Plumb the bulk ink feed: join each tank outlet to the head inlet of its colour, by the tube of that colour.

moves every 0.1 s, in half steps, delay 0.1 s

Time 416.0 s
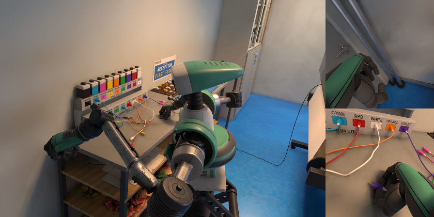C523 R516690657467592479447500585002t518534606i519558607m506544570r491540562l479540556e615624602 L423633442478596516595517525013t517473607i517433608m506456574r490460566l479461560e513618382

Ri500496498m500500497r499500497l500500498
Rt500504498m500500497r499500497l500500498
Rt500502499i500497499m500500497l500501498
Rr500501499
Rt500503499m500501499l500501499
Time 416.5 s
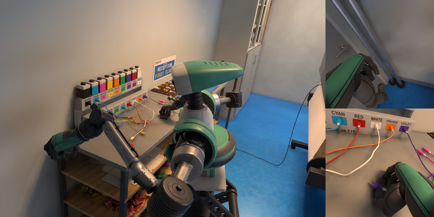C523 R516690657467592479447500585002t518534606i518558607m506544565r490540558l479540553e615624602 L423633442478596516595517525013t517473607i517433608m506456574r490460566l479461560e513618382

R500492500t500507497i501494497r500502500l500501500
R500478500t501511495i502490495
R496450503500508500500t502513493i503488493m500500499r500501499
R493422505500520500500t502513493i503487493r500501498l500500499e506486492
R486404511500534500500m500500498e501488498
R476398517500546500500t503516491i499486491e490488515
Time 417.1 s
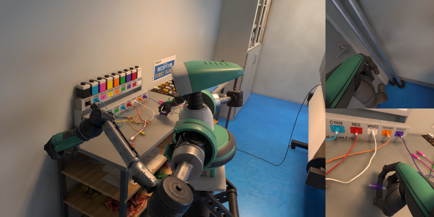C523 R515680658465592481453500588001t517535606i522557607m506545564r490542557l478541552e616622601 L423632442478596516595517525013t517473607i517433608m506456574r490460566l479461560e513618382

R460406527501550498500t503519489i503483489e468488544
R444416539501552498500t503521487i504481487l500501499e444488570
R430438550501552498500t503523485i504479485e420490587
R420458556500552500500t504525483i505477483
R413474561500552500500t504526481i505476481
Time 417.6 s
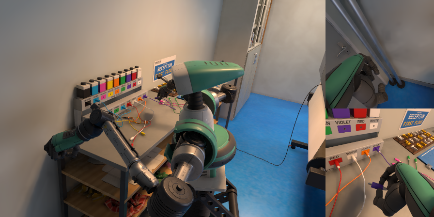C523 R504657666461592498495500600001t518536605i519557607m507545563r490542556l478542551e605619614 L423633442478596516595517525013t517473607i517433608m506456574r490460566l479461560e513618382

R410484562501552498500i506476482
R408492561501552498500
R409498559503552499500
R417504552503540499500
R430506545501522498500
